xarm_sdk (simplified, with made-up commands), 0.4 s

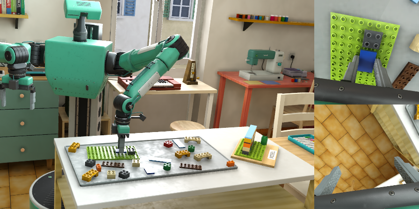R 633 -87 1000, 0 1 -100, 0 100 1, 110. L 542 338 819, 1 0 -100, 95 31 1, 31. Base. Camera 2073 570 1514, -95 -6 -29, -9 99 9
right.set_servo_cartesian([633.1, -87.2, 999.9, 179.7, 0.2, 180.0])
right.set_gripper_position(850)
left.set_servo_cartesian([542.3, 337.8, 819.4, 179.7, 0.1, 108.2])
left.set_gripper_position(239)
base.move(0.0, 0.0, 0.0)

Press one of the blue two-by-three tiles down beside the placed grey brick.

right.set_servo_cartesian([633.2, -87.0, 999.7, 179.7, 0.2, 180.0])
left.set_servo_cartesian([541.5, 344.8, 811.9, 179.7, 0.1, 108.2])
left.set_gripper_position(163)
base.move(-0.1, 0.0, 0.0)
